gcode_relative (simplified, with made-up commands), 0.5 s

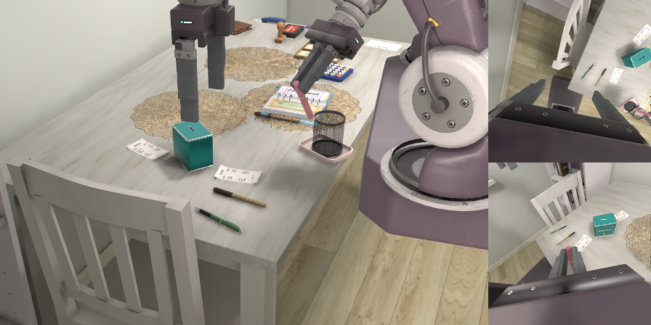R 321 -313 187, 42 64 -65, 80 -60 -7, 13. L 405 41 303, 0 0 -100, 0 -100 0, 110. Camera 122 825 676, 23 -83 -51, -96 -27 0

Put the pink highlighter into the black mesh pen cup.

T1 G91 G1 X-32.8 Y-37.6 Z7.8 A1.8 B-5.5 C5.3 S0.2
T2 G91 G1 X-0.3 Y0.1 Z0.1
